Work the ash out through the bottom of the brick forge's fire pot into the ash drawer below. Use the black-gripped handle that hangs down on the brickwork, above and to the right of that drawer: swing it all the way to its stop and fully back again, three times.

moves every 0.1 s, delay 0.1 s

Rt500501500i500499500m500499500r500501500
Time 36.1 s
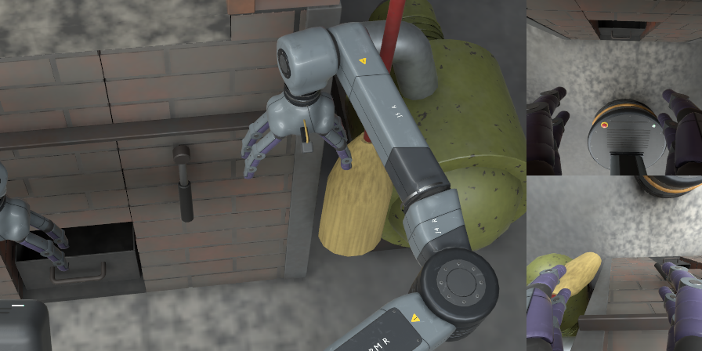C556 R525819477500600500401500488151t522413676i522587676m478587676r478413676e573767384 L401838436500600500599500512151t522588676i522412676m478412676r478588676e316786375

R499501500501499501500t500509500i500491500m500491500r500509500
R498502499503498502500t500512500i500488500m500488500r500512500
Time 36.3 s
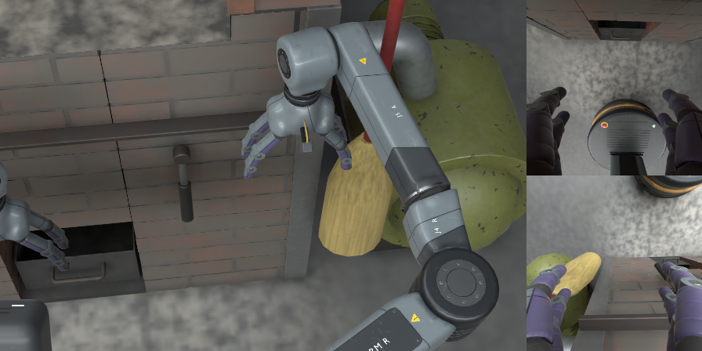C556 R525819478500600500401500488151t522413676i522586676m478586676r478414676e573767384 L401838436500600500599500512151t522588676i522412676m478412676r478588676e316786375

R496505498505496504500t500511500i500489500m500489500r500511500
R494508498508493507500t500508499i500490499m500490499r500510499
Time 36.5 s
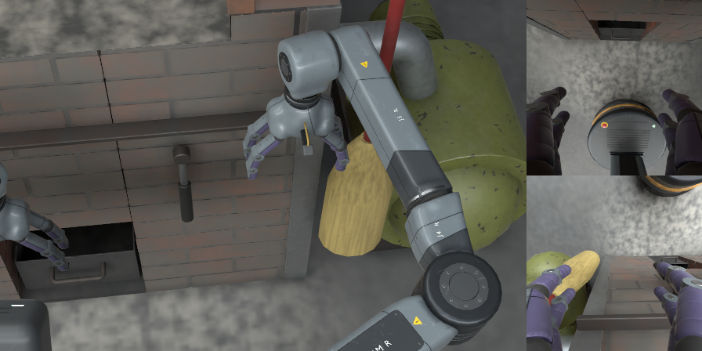C556 R524820477498600503401498486135t522423676i522577676m478577676r478423676e573767382 L401838436500600500599500512151t522588676i522412676m478412676r478588676e316786375

R492510497511492509500t500505500i500489500m500489500r500511500
R490511496513492510500t500505500i500489500m500489500r500511500
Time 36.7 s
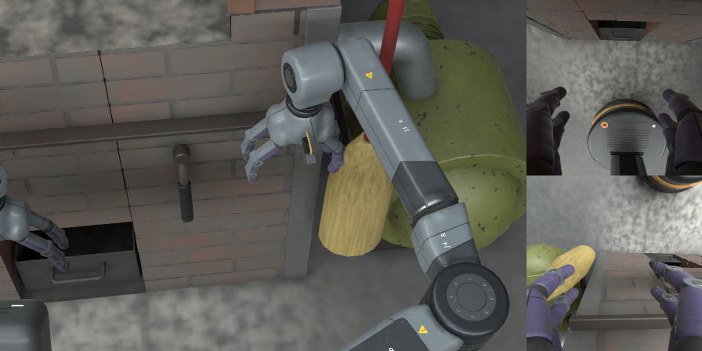C556 R523821477494600507402495482127t522426676i522573676m478573676r478427676e576768379 L401838436500600500599500512151t522588676i522412676m478412676r478588676e316786375

R489513496513492510500t500506500i500488500m500488500r500512500
R488514496514492510500t500508500i500489500m500489500r500511500
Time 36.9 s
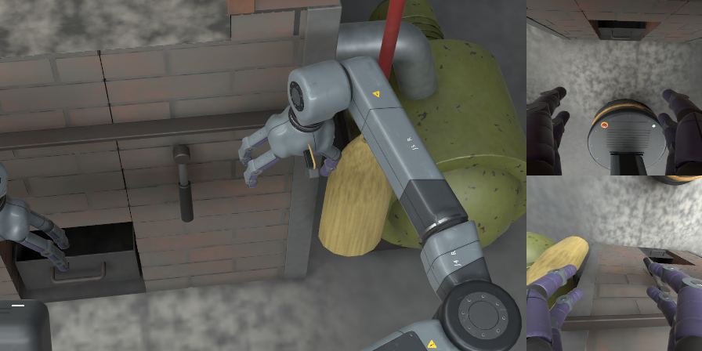C556 R520824477484597518404489473115t522430676i522564676m478564676r478436676e579770373 L401838436500600500599500512151t522588676i522412676m478412676r478588676e316786375

R487515496514493511500t500508500i500489500m500489500r500511500
R486516495514493511500t500508500i500488500m500488500r500512500
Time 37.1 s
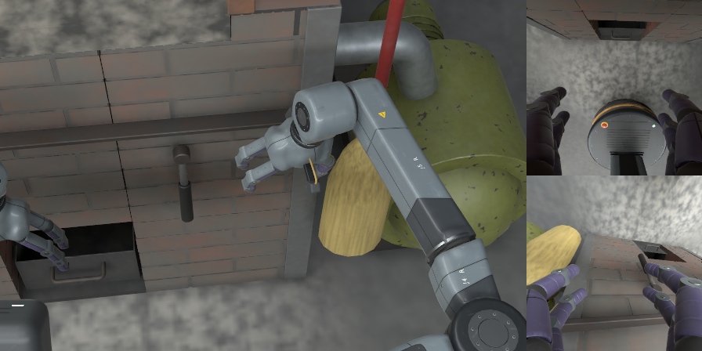C556 R517827476476593527407486466103t522436676i522557676m478557676r478443676e582771367 L401838436500600500599500512151t522588676i522412676m478412676r478588676e316786375

R485518496515494511500t500509500i500488500m500488500r500512500
R484519496516495511500t500509500i500488500m500488500r500512500
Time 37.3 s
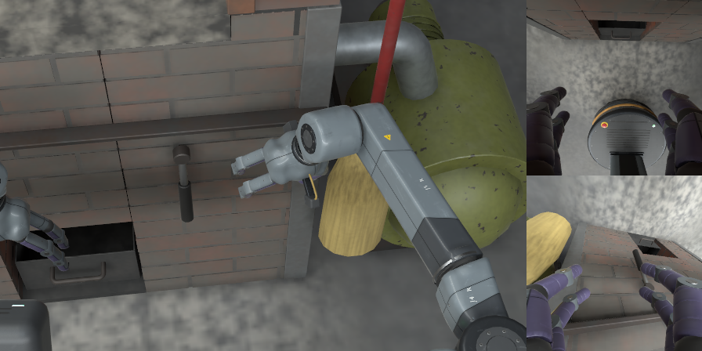C556 R514831476468588535410483460091t522440676i522550676m478550676r478449676e584772360 L401838436500600500599500512151t522588676i522412676m478412676r478588676e316786375

R484520495516496510500t500509500i500488500m500488500r500512500
R483521495517498510500t500509500i500495500m500495500r500505500
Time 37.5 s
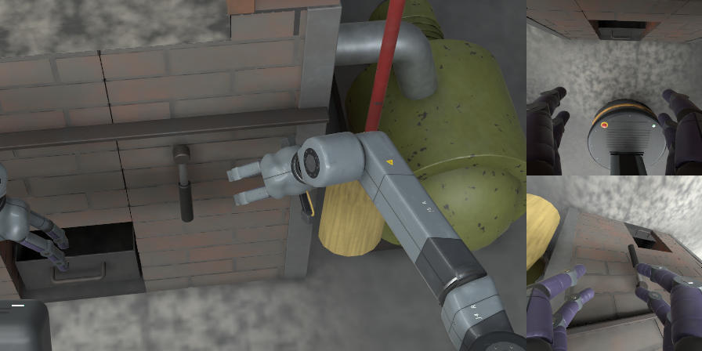C556 R510835475460581543413481455078t522446676i522544676m478544676r478456676e586772355 L401838436500600500599500512151t522588676i522412676m478412676r478588676e316786375

R481522495517500510500t500512500i500495500m500495500r500505500
R479524494517501509500t500512500
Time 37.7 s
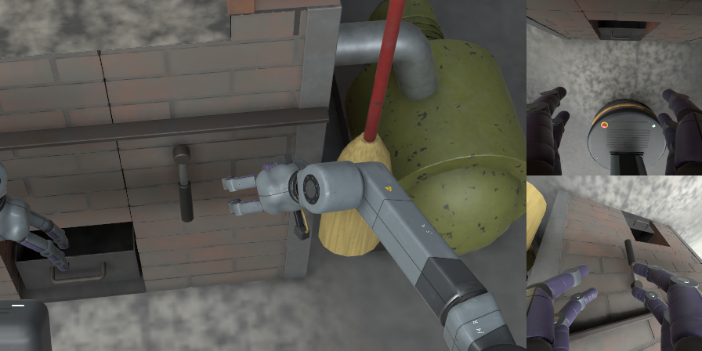C556 R507838475455574550414481452070t522451676i522539676m478539676r478461676e587772350 L401838436500600500599500512151t522588676i522412676m478412676r478588676e316786375

R478525494518503508500t500503500i500492499m500492499r500508499
R477526495518505507500t500514497i500476494m500476494r500524494
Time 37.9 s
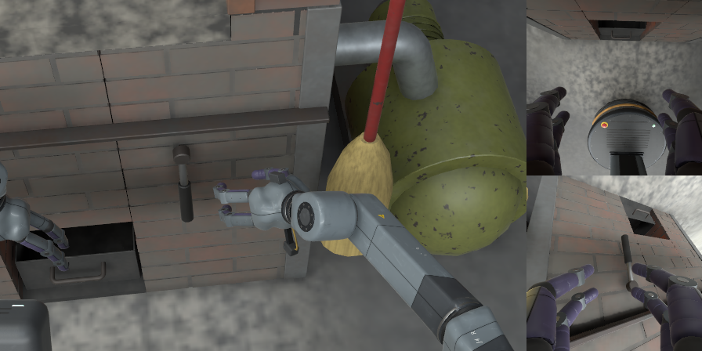C556 R501844474451562561415482450058t522460676i522538676m478538676r478462676e587772348 L401838436500600500599500512151t522588676i522412676m478412676r478588676e316786375

R477521494515505506500t500505499i500494499m500494499r500506499
R483517495511505504500t500502500i500507501m500507501r500493501
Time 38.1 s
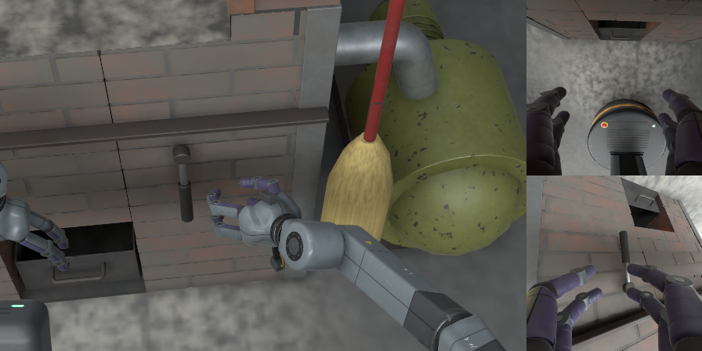C556 R497848473450554568415484451050t522461676i522530675m478530675r478470675e587773348 L401838436500600500599500512151t522588676i522412676m478412676r478588676e316786375

R488514497508506502500i500514503m500514503r500486503
R489514497506506501500
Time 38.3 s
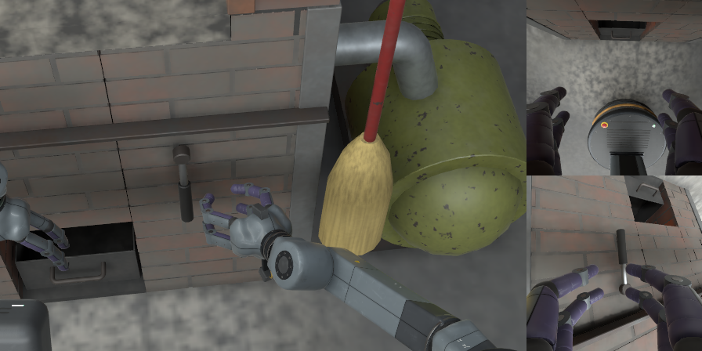C556 R493852472451545575413485453047t522465675i522531675m478531675r478469675e587775350 L401838436500600500599500512151t522588676i522412676m478412676r478588676e316786375

R487515497507506501500
R481518497510509501500
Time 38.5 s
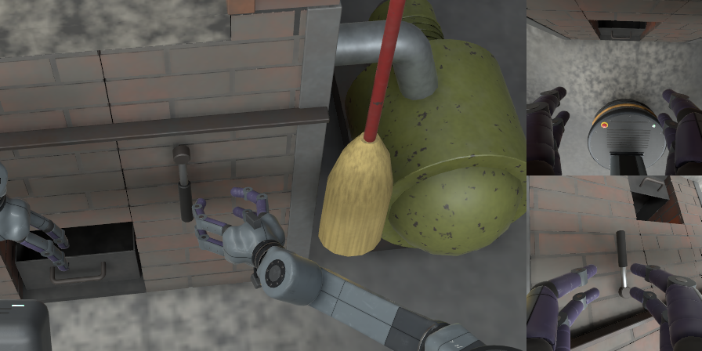C556 R491855472455541579411487456053t522464676i522536676m478536676r478464676e586776352 L401838436500600500599500512151t522588676i522412676m478412676r478588676e316786375

R476523495511513500500
R475525494511515498500
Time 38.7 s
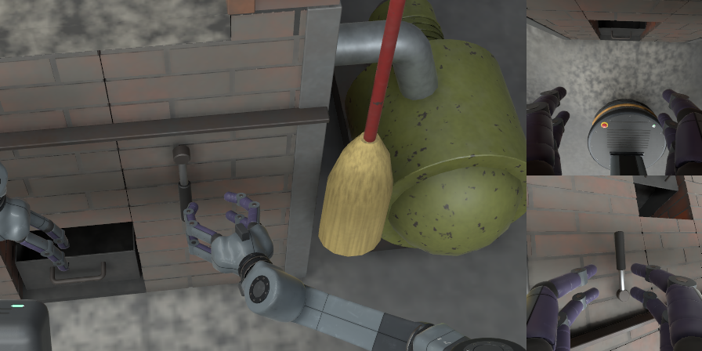C556 R486859472460535585408489462054t522463676i522537676m478537676r478463676e585780357 L401838436500600500599500512151t522588676i522412676m478412676r478588676e316786375

R477524495510516497500
R480520496507515497500
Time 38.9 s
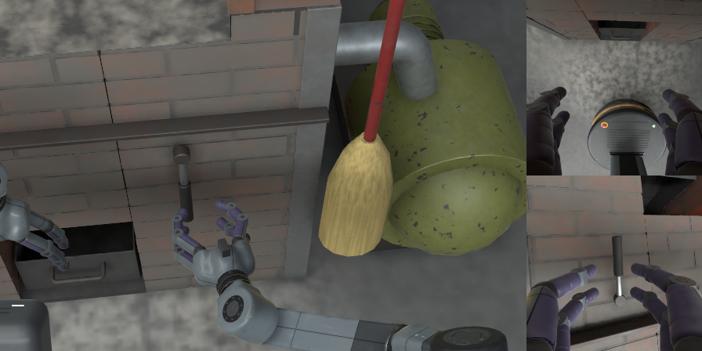C556 R481864471471529591404494471054t522463676i522537676m478537676r478463676e581787365 L401838436500600500599500512151t522588676i522412676m478412676r478588676e316786375

R484516496505513497500
R489511497503509497500
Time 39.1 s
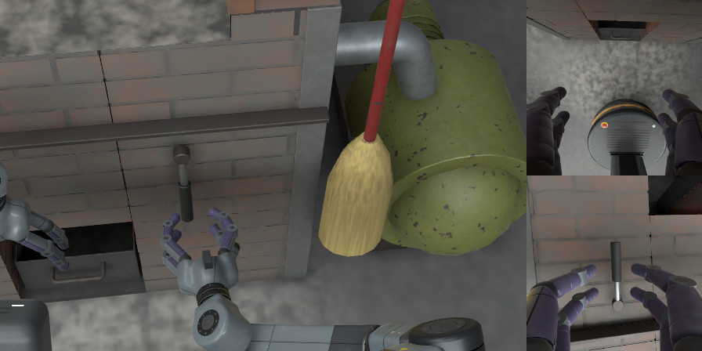C556 R478868470481525595402497481054t522463676i522537676m478537676r478463676e576794372 L401838436500600500599500512151t522588676i522412676m478412676r478588676e316786375

R493506498502506498500
hold
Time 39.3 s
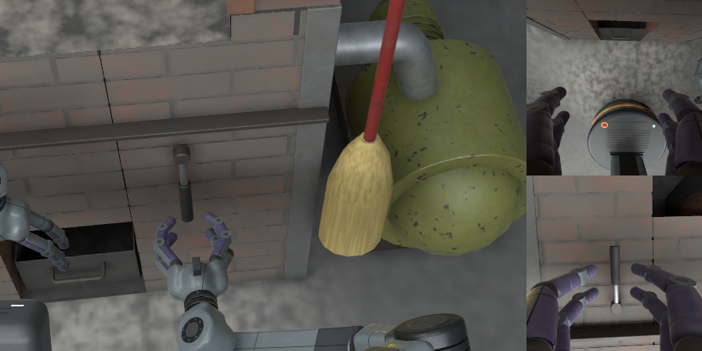C556 R476870470487523596401499487054t522463676i522537676m478537676r478463676e572800376 L401838436500600500599500512151t522588676i522412676m478412676r478588676e316786375

R498500500
hold
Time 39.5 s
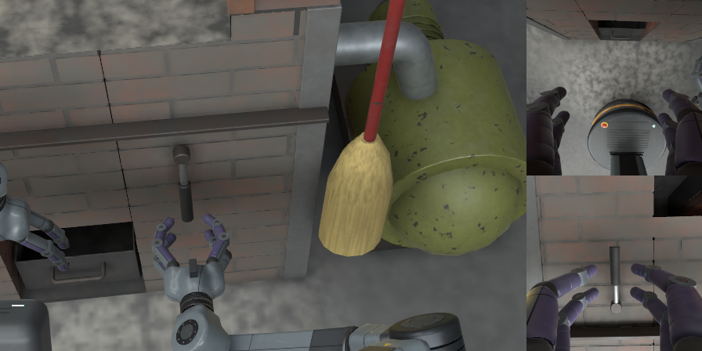C556 R476870469489522597401500488054t522463676i522537676m478537676r478463676e571801377 L401838436500600500599500512151t522588676i522412676m478412676r478588676e316786375

hold
R500500500
hold
R499501505
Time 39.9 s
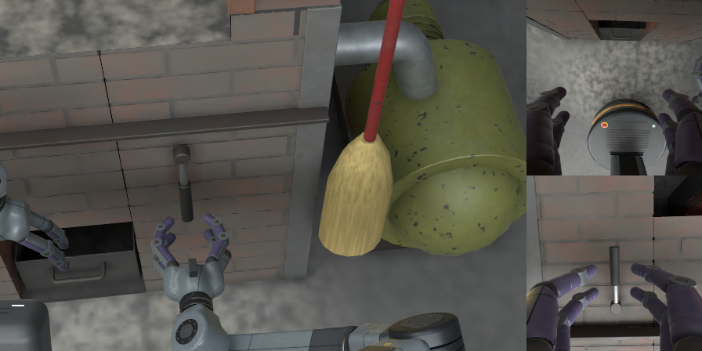C556 R476870469488523597401500488054t522463676i522537676m478537676r478463676e570801377 L401838436500600500599500512151t522588676i522412676m478412676r478588676e316786375

R498503512
R497505520
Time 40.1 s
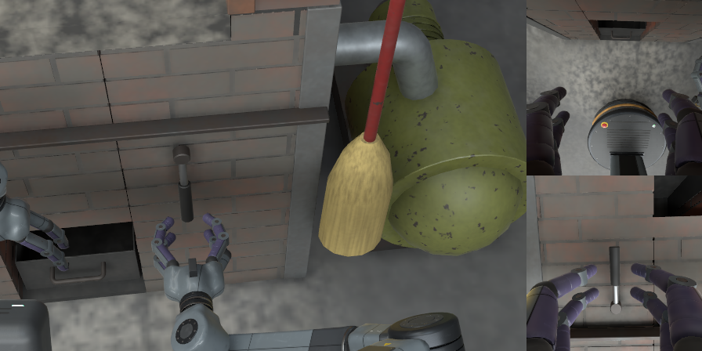C556 R476870470488523597401500488054t522463676i522537676m478537676r478463676e570802377 L401838436500600500599500512151t522588676i522412676m478412676r478588676e316786375

R496506527i500499500m500499500r500501500
R495506529t500504500i500495500m500495500r500505500
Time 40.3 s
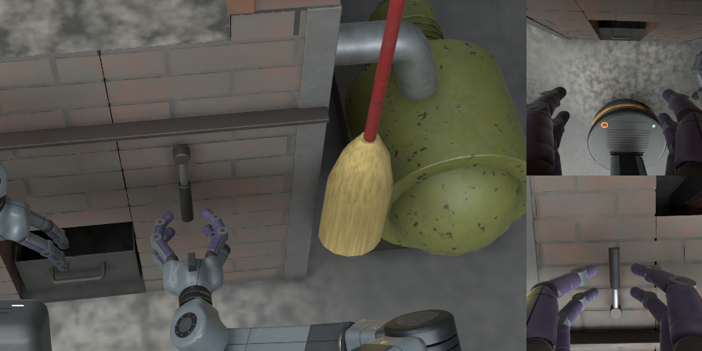C556 R475872474488522597401500488054t522463676i522537676m478537676r478463676e569803379 L401838436500600500599500512151t522588676i522412676m478412676r478588676e316786375

R496506527t500505500e489503513
R497505521t500506500i500495500m500495500r500505500
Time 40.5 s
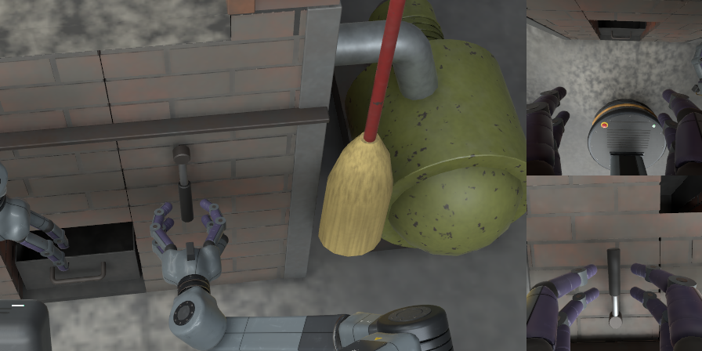C556 R474873481489522597401500488052t522464676i522536676m478536676r478464676e566804382 L401838436500600500599500512151t522588676i522412676m478412676r478588676e316786375

R499503515t500504500i500495500m500495500r500505500
R499502508t500504500i500495500m500495500r500505500
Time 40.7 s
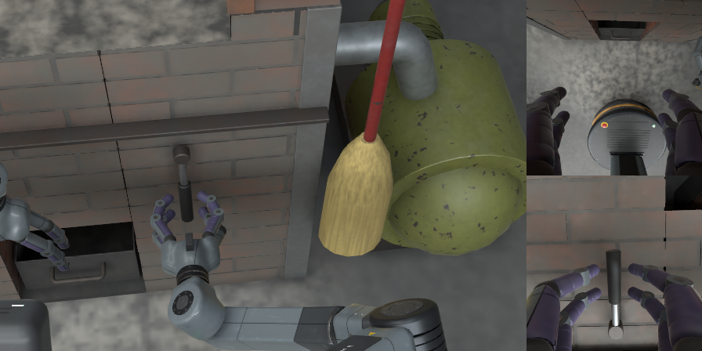C556 R473874486489522597401500488045t522468676i522532676m478532676r478468676e564805384 L401838436500600500599500512151t522588676i522412676m478412676r478588676e316786375

R500501504t500504500i500495500m500495500r500505500
Rt500504500i500495500m500495500r500505500
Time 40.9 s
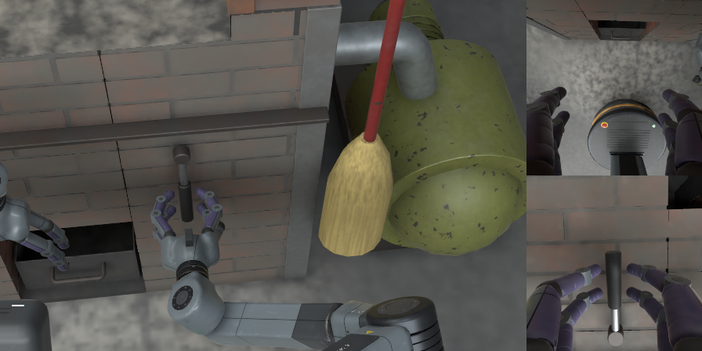C556 R473875488488522597401500488040t522471676i522529676m478529676r478471676e563805385 L401838436500600500599500512151t522588676i522412676m478412676r478588676e316786375

Rt500504500i500495500m500495500r500505500
Rt500504500i500495500m500495500r500505500
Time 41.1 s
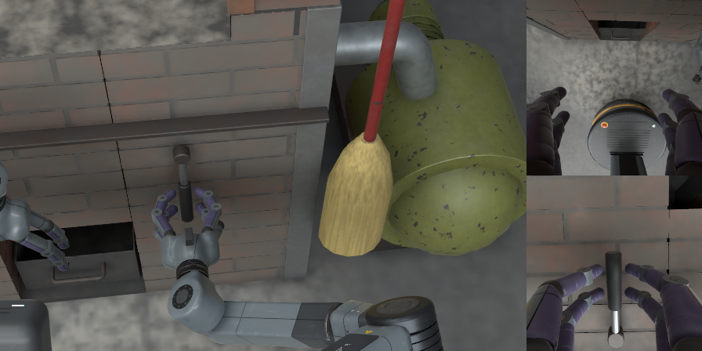C556 R473875488488522597401500488035t522473676i522527676m478527676r478473676e563805385 L401838436500600500599500512151t522588676i522412676m478412676r478588676e316786375

Rt500504500i500495500m500495500r500505500
Rt500504500i500495500m500495500r500505500
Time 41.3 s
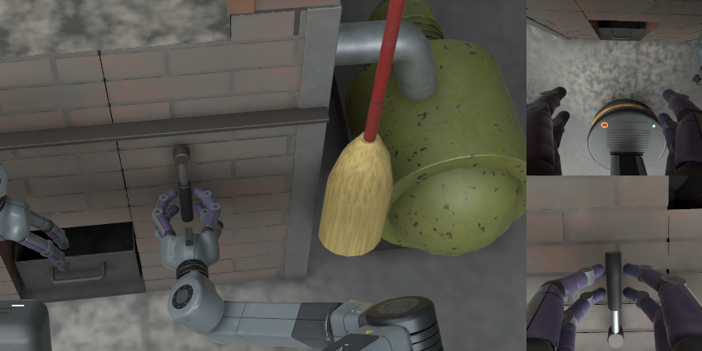C556 R473875488488523597401500488029t522476676i522523676m478523676r478477676e563805385 L401838436500600500599500512151t522588676i522412676m478412676r478588676e316786375

Rt500504500i500495500m500495500r500505500
Rt500501500i500497499m500497499r500503499
